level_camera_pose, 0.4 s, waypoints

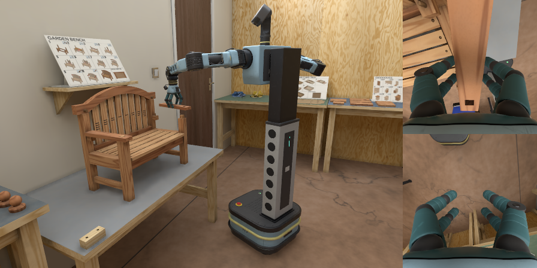R 663 153 2110, 0 100 0, -63 0 78, 44, tips 19 -30 131, 19 30 131, -19 30 131, -19 -30 131. L -187 270 1682, 0 100 0, 69 0 73, 43, tips 18 29 130, 19 -30 131, -19 -30 131, -19 29 131. Base. Camera 648, -1 27 96, 100 3 0
R666538777500600500437500578044t500500500i500500500m500500500r500500500 L453567670500600500569500573043t500500500i500500500m500500500r500500500 B500500500

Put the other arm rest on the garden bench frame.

Rr500501500 L448572658500600500547500588028t500475492i500538483m500538483r500463484
